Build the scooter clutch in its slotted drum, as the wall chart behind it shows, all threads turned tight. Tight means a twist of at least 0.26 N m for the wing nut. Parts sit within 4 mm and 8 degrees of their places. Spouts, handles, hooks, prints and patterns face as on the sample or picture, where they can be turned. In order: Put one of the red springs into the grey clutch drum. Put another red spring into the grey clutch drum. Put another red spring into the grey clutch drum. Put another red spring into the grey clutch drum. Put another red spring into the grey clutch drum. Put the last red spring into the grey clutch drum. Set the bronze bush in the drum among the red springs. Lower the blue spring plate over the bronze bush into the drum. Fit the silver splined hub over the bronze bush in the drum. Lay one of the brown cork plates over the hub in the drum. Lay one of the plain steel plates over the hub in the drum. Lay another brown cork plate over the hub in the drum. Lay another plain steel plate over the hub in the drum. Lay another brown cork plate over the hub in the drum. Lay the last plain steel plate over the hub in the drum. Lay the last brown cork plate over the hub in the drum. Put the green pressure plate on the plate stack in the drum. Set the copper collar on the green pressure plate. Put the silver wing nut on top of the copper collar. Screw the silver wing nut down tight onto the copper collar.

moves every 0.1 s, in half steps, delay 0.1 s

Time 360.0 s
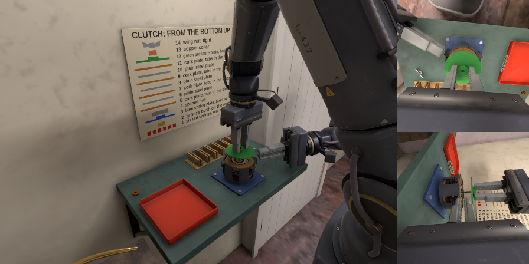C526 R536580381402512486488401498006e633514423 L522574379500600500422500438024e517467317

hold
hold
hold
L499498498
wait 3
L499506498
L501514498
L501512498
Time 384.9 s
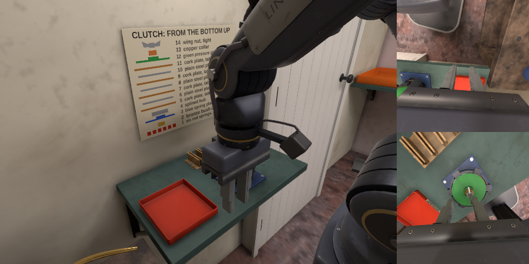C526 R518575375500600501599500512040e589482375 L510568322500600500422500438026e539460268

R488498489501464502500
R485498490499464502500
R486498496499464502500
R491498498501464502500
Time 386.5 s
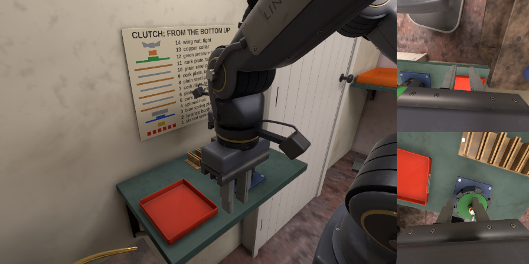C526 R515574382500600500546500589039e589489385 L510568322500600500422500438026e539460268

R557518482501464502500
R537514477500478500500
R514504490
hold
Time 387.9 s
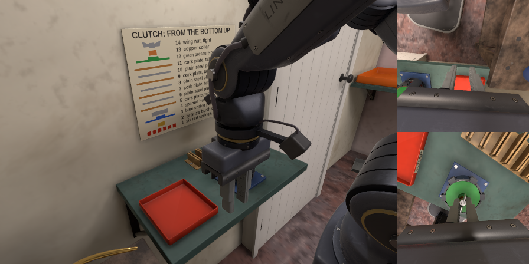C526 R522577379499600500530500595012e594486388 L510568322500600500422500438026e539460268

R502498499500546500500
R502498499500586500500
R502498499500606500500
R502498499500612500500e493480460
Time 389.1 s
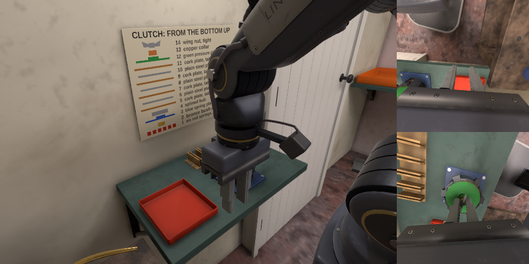C526 R522577379500600500570500428012e589479369 L510568322500600500422500438026e539460268

R502498499500610500500e486496456
R502498499500612500500
R502498499500612500500
R502498499500614500500
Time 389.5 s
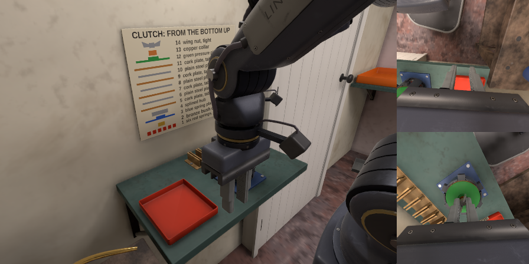C526 R522577379500600500497500400012e587478360 L510568322500600500422500438026e539460269

R502498499500612500500
R502498499500612500500
R502498499500612500500
R502498499500606500500
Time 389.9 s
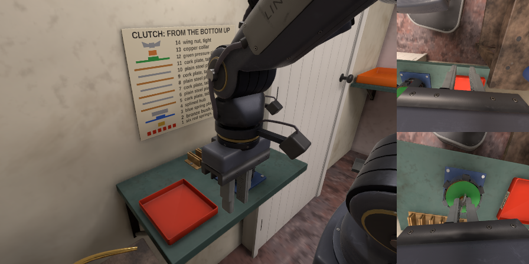C526 R522577379500600500432500427012e585478355 L510568322500600500422500438026e539460269

R502498499500566500500
R502498499500526500500
hold
hold
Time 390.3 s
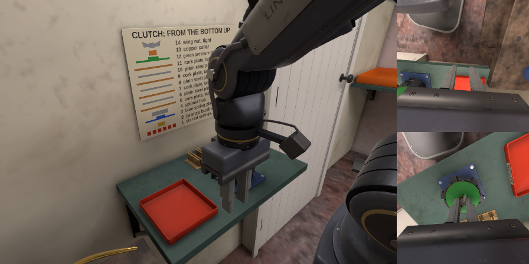C526 R522577379500600500405500469012e583479350 L510568322500600500422500438026e539460268

R502498499500532500500
R502498499500564500500e490508472
R502498499500576500500
R502498499500578500500
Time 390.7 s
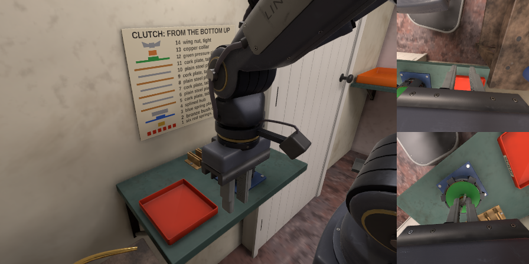C526 R522577379500600499400500490012e582480348 L510568322500600500422500438026e539460268

R502498499500578500500
R502498499500574500500
R502498499500546500500
R502498499500518500500
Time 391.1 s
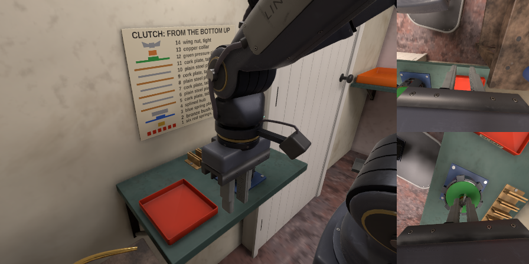C526 R522577379500600499410500544012e580482342 L510568322500600500422500438026e539460269

hold
hold
R502498499500542500500
R502498499500582500500
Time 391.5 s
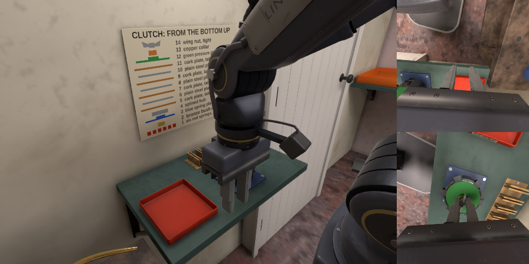C526 R522577379500600499416500554012e580482341 L510568322500600500422500438026e539460268

R500498500502596499500
R500498500502592499500e488520464
R500498500501560502500
hold
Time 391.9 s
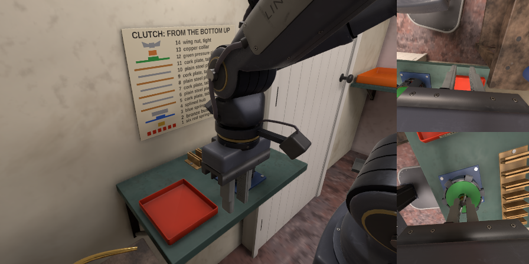C526 R522577379500600499464501593012e578486335 L510568321500600500422500438026e539460268

R500498500501506502500
hold
R500498500500502500539
hold
hold
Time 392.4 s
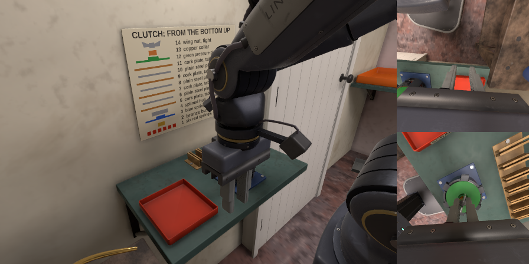C526 R522577379500600499469501595012e577486335 L510568321500600500422500438026e539460268

hold
hold
hold
R502498499
hold
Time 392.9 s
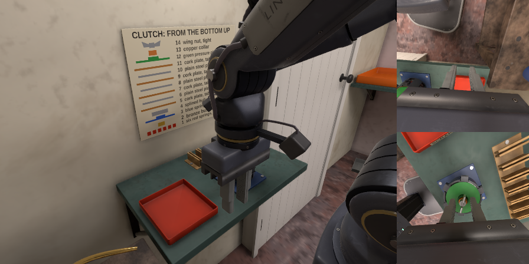C526 R522577379500600499470501595045e577486335 L510568322500600500422500438026e539460268

hold
hold
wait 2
R504498499500456500500
R504498499500412500500
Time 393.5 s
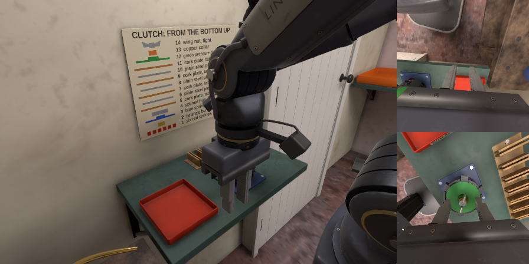C526 R522577379500600499459501591051e578485336 L510568321500600500422500438026e539460268

R502498499500392500500
R502498499500392500500
R502500499501394502500
R502498499501394502500e511488530
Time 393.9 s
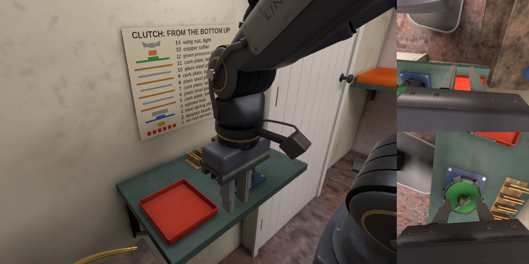C526 R522577379500600500406500534051e581481344 L510568322500600500422500438026e539460268

R502498499500396500500
R504498499500392500500
R504498501500394500500
R502498501500392500500
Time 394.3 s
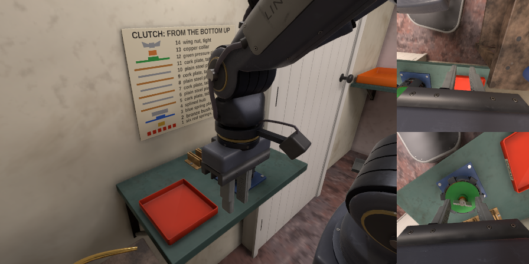C526 R522577379500600500410500457051e584479351 L510568322500600500422500438026e539460268

R502500499500394500500
R502498499500394500500
R502498499500394500500e508498527
R502498499500394500500
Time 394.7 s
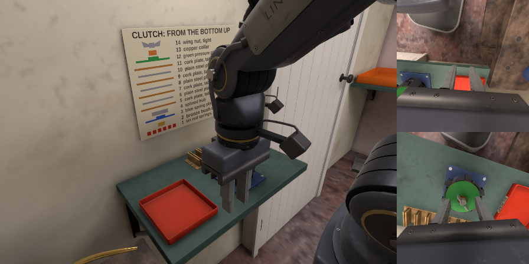C526 R522577379500600500457500410051e586478357 L510568322500600500422500438026e539460268

R501498498500392500500
R502498499500402500500
R502498499500436500500
hold
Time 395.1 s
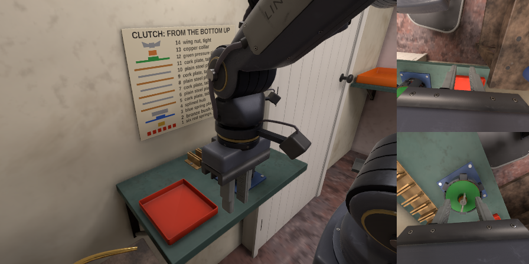C526 R522577379500600500529500404051e587478364 L510568322500600500422500438026e539460268

hold
R504500499501500502460
R504500499501500502460
R504498499500500500460
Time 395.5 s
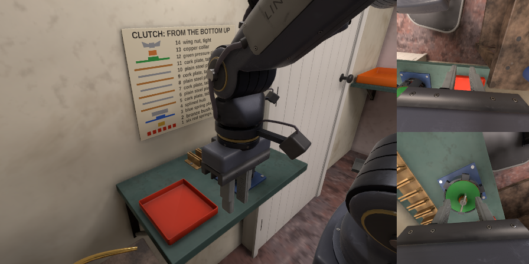C526 R522577379500600501533501406048e588478365 L510568322500600500422500438026e539460268

R502498499500500500460
hold
hold
hold
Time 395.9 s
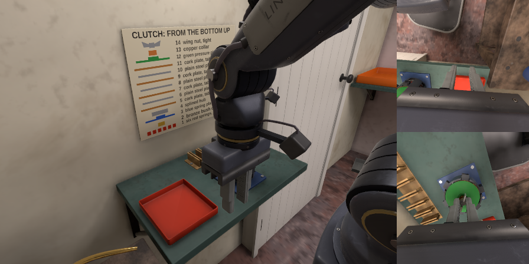C526 R522577379500600500533500406012e588478365 L510568321500600500422500438026e539460269

hold
R502500499500506500500
R502500499500532500500
R502500499500560500500
R502500499500574500500
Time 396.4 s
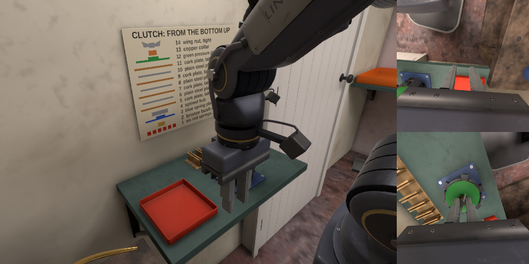C526 R522577379500600500520500402012e587478363 L510568322500600500422500438026e539460269

R504500499500578500500
R504500499500580500500
R504500499500574500500
R502500499502548499500
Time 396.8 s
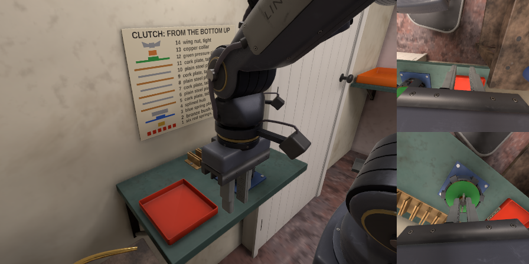C526 R522577379500600500472500404012e586478359 L510568322500600500422500438026e539460269

hold
hold
hold
R504500499501544502500
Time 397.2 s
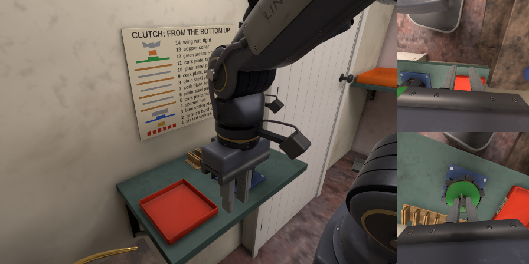C526 R522577379501600501452501412012e585478357 L510568322500600500422500438026e539460268

R503500497501580502500
R503500497500562500500
hold
hold
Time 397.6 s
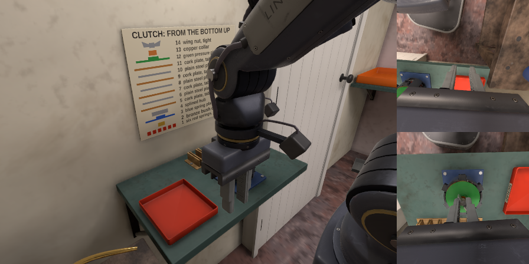C526 R522577379500600501424501435012e584479353 L510568322500600500422500438026e539460269

hold
R502498499500506500539
hold
hold
R502498499500506500500
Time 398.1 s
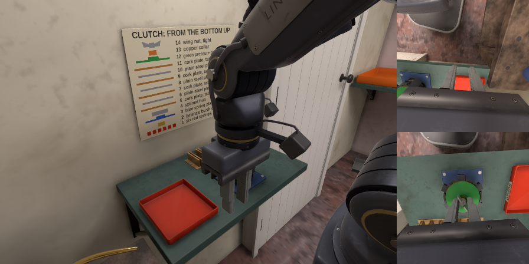C526 R522577379500600500423501436032e584479353 L510568322500600500422500438026e539460269

hold
hold
hold
hold
R504486499
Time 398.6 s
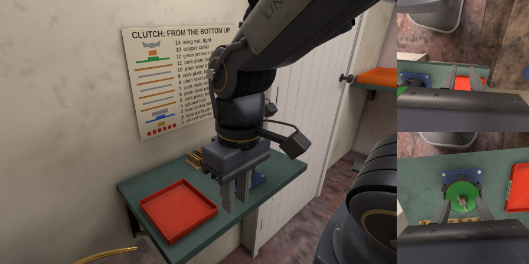C526 R522577379500600500422501437051e584479353 L510568322500600500422500438026e539460268

R504470499e510492491
R508448500e518482491
R518436503500500500529e530474496
R543434511e548460501
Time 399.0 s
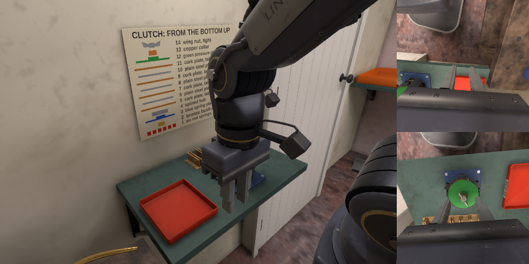C526 R524567379500600500422500437051e589475352 L510568321500600500422500438026e539460268

R569450516e559456502
R571464517
R560476514
R538486510
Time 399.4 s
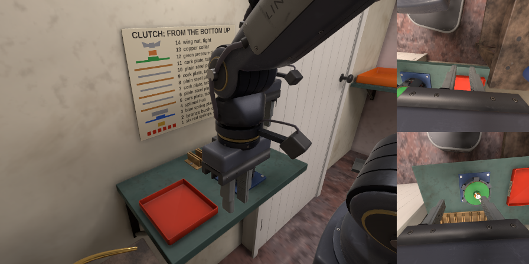C526 R537559383500600500422500437080e600466352 L510568322500600500422500438026e539460268

R520492505
hold
R504498499
hold
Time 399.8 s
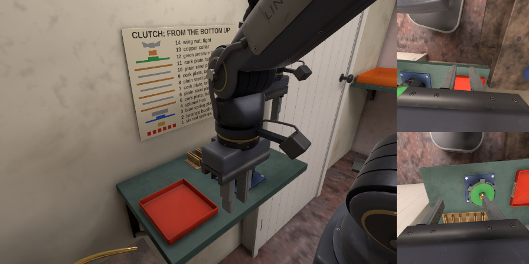C526 R539559383500600500422501437080e602465353 L510568322500600500422500438026e539460268

hold
hold
hold
hold
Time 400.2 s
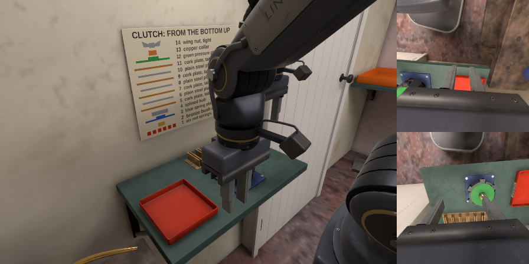C526 R539559383500600500422501437080e602465353 L510568322500600500422500438026e539460268

hold
hold
hold
hold
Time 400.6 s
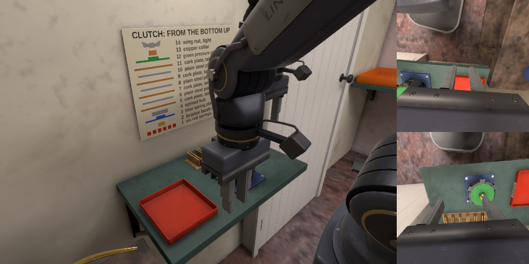C526 R539559383500600500422501437080e602465353 L510568322500600500422500438026e539460268

done
